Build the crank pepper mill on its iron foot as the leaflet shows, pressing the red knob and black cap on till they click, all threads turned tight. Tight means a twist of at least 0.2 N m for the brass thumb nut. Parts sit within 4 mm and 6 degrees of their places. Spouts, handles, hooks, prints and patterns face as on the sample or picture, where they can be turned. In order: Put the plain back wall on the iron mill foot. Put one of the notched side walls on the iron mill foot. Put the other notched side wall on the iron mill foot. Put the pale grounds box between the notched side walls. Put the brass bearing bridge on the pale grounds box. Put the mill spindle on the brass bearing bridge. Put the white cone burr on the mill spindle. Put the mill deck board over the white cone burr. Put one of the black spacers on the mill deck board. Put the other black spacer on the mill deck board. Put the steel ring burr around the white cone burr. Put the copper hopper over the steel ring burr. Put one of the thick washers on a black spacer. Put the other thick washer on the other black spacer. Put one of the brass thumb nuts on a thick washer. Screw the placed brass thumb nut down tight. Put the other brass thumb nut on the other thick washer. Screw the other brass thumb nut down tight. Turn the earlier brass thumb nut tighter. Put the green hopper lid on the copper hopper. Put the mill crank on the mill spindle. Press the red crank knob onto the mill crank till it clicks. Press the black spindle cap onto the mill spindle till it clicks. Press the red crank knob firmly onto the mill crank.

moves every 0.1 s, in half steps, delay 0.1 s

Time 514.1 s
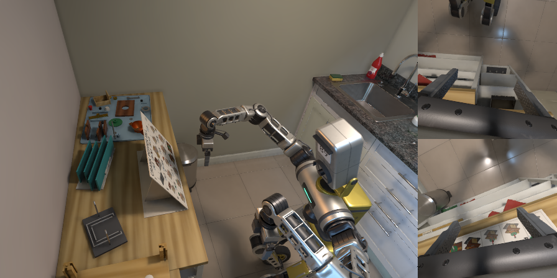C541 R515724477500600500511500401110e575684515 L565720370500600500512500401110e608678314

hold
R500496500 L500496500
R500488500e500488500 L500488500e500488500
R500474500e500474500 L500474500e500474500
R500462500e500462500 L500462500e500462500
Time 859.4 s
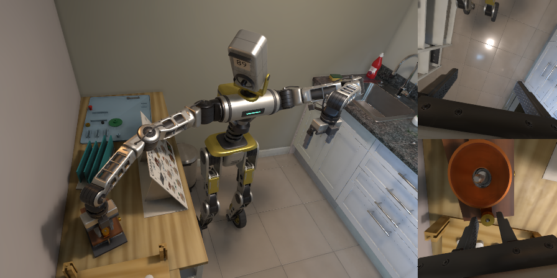C541 R424734381500600500570500571036e456672445 L630679459500600500593500536110e675638514

R500500500500386500500
R500500500500386500500
R500500500500388500500
R500500500500388500500
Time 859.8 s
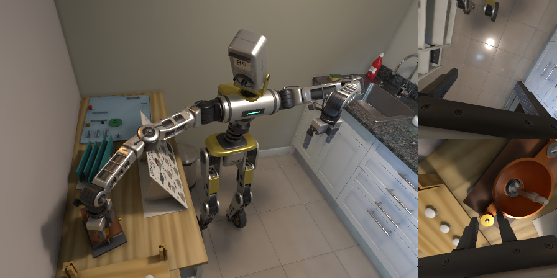C541 R425734381500600500494500600036e456672445 L630679459500600500593500536110e675638514

R500496500500394500500
R500478500500432500500
R500456500500474500500
R505434508
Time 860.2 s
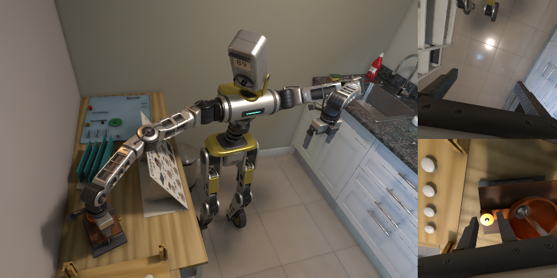C541 R424732381500600500432500573036e456672446 L630679459500600500593500536110e675638514

R515420519e470466539
R530426535
R543442548
R552450557
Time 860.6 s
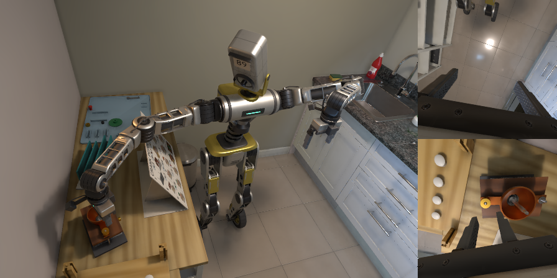C541 R428717385500600500430500572036e450667454 L630679459500600500593500536110e675638514

R558446563
R559444564
R556446564
R548456555
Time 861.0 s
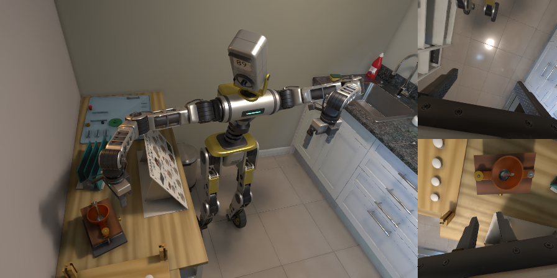C541 R439706398499600500430500572036e442673467 L630679459500600500593500536110e675638514

R533472536501500497500e493502519 Le500502500
R519484518e493492512
R514488515e496486512 Le500500500
R514486515e498486511
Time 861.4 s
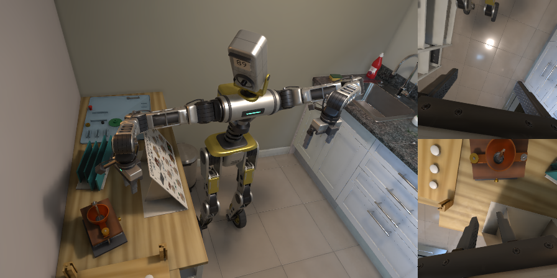C541 R447699406500600500430500572036e440675471 L630679459500600500593500536110e675638514

R513488516e496486512 Le498498501
R514486515e498488511
R514490515e498490508
R514486515e497488509 Le498496501
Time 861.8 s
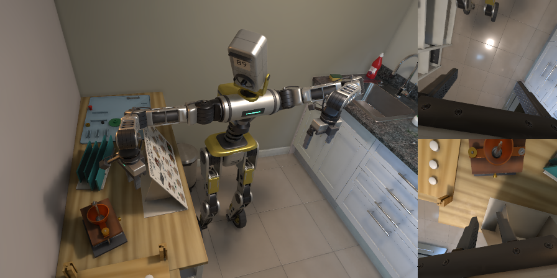C541 R449697409500600500430500572036e439672474 L630680459500600500593500536110e675638514

R513486516e499488513
R519482521e498484516
R521480522e497484517
R514488515e499484510
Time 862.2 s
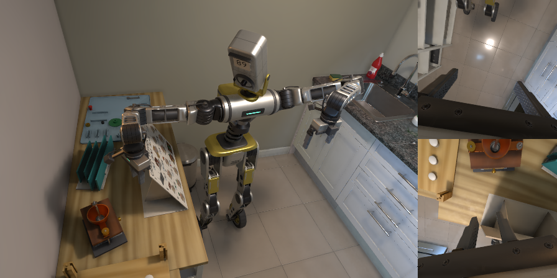C541 R453693413500600500430500572036e438669476 L630680459500600500593500536110e675638515

Re499494503
R500500500
R500498500500500500500
hold
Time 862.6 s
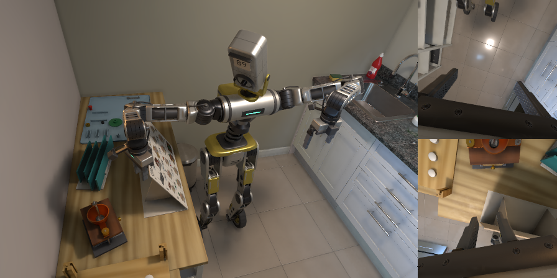C541 R455692415500600500430500572036e438668478 L630679459500600500593500536110e675638515

R500500500 B500500499
B500500494
B500500485
B500500474
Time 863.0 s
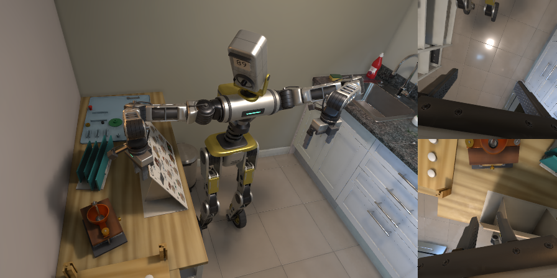C541 R454692415500600500431500572036e438668478 L630680459500600500593500535110e675638514

R498500501 B500500463
R497500502 L499500498 B500500453
B500500445
L497500500 B500500438
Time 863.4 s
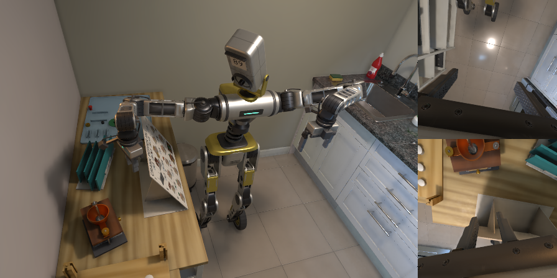C541 R443692427500600500438500579036e433668491 L622680452500600500597500526110e672638502

B500500431
R499500501 B500500426
B500500422
B500500420
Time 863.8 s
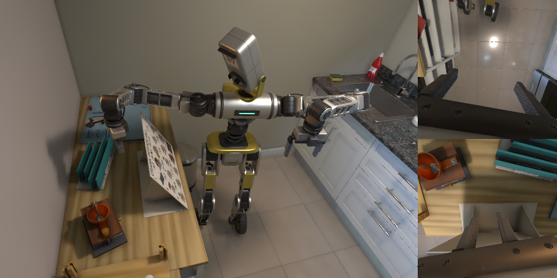C541 R424692452500600500455500590036e428668517 L605680440500600500600500506110e665638479

B500500419
B500500419
B500500421
B500500424
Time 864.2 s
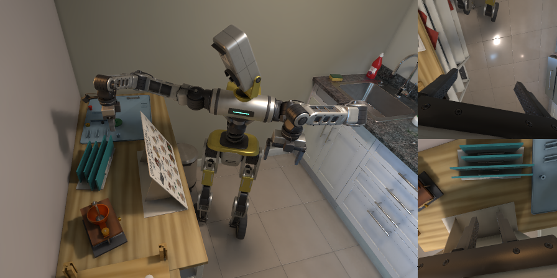C541 R410692486500600500478500598036e429668548 L583680431500600500598500482110e650638455

B500500429
B500500436
B500500443
R500500498 B500500451
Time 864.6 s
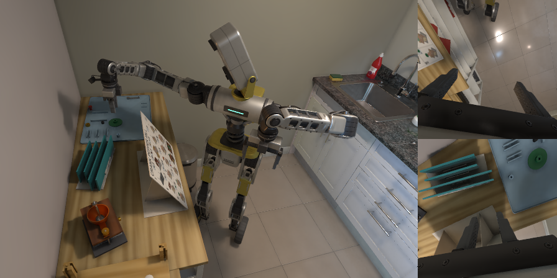C541 R404692518500600500499500600036e436668575 L562680428500600500592500462110e632638437

B500500460
R500500498 B500500470
L502500498 B500500480
R500500498 B500500491
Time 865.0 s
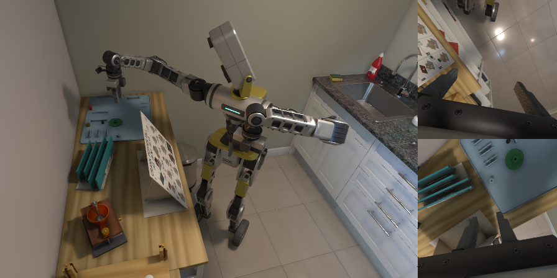C541 R404692537500600500512500599036e443668589 L549679428500600500587500450110e620638429

R500500496
hold
R500500500
hold
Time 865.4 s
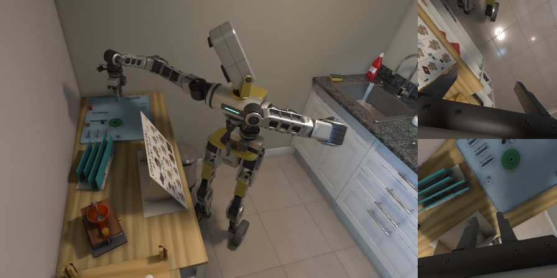C541 R404692539500600500513500599036e443668591 L548680428500600500586500449110e619638428

hold
hold
R492508503500500502500
R479518508501502506500
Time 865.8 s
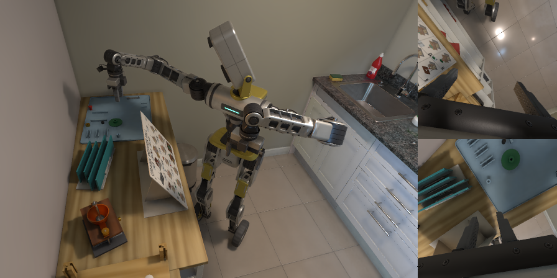C541 R404692539500600500513500599036e443668591 L548679428500600500586500449110e619638428

R462536517503504512500e515482515
R446550521503504516500
R433560528502506520500
R425566530502506522500
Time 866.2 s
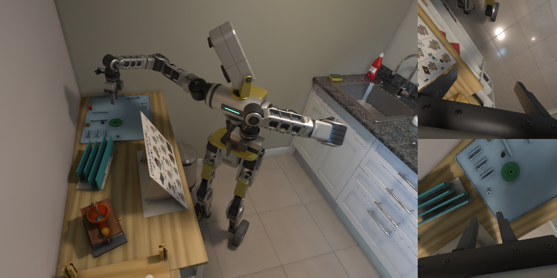C541 R395700543491600502516500599036e446665593 L548680428500600500586500449110e619638428

R423570531504506522500
R423570531504506522500
R423570531504506524500
R423568531506506525500
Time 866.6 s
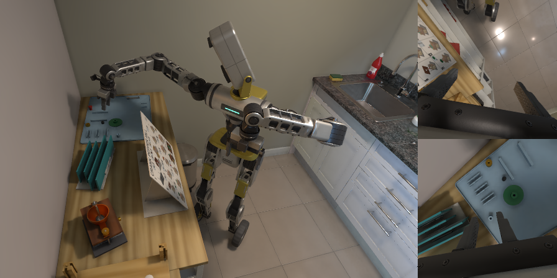C541 R379715549475597505520500598036e447664594 L548679428500600500586500449110e619638428

R425568532506508523500
R425570532506506523500
R423570531506506525500
R423568529506506525500
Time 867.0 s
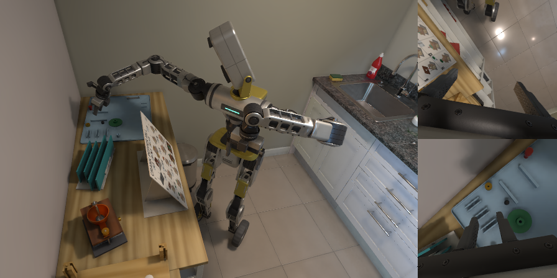C541 R362730557460591511525499597036e444666591 L548679428500600500586500449110e619638428

R423568529506506523500
R425568530506506523500
R433570528504506520500
R444568523504506518500
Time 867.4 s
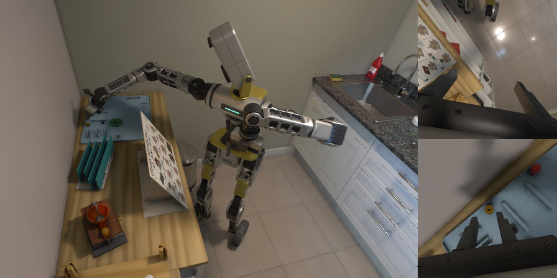C541 R346744563446583517529499596036e438673583 L548679428500600500586500449110e619638428

R467548513
R488526501
hold
R500502498
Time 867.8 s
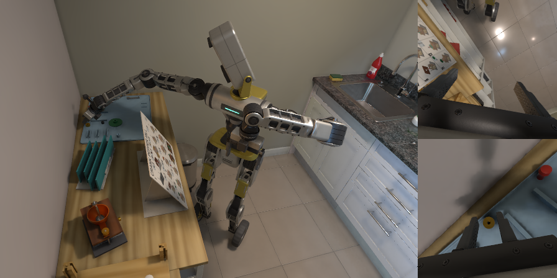C541 R340753566442579519531500595036e435681577 L548679428500600500586500449110e619638428

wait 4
R500502498
hold
hold
hold
